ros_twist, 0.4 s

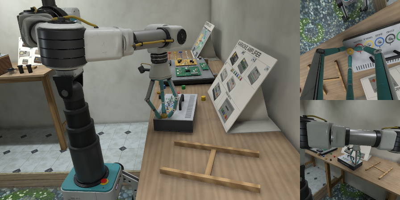R 458 -194 73, 1 0 -100, 81 58 0, 31, tips 0 -22 200, 18 11 199, -19 11 199. Base. Camera 549 -999 471, -16 91 -38, 99 13 -9

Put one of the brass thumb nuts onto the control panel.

twist: {linear: {x: -0.002, y: 0.001, z: -0.001}, angular: {x: 0.00, y: 0.00, z: 0.00}}
gripper: {position: 0.028}
thumb: {thumb_x: 0.000, thumb_y: 0.006, thumb_z: 0.001}
index: {index_x: -0.003, index_y: -0.003, index_z: 0.002}
middle: {middle_x: 0.005, middle_y: -0.003, middle_z: 0.000}
cmd_vel: {linear: {x: 0.000, y: 0.000}, angular: {z: 0.000}}
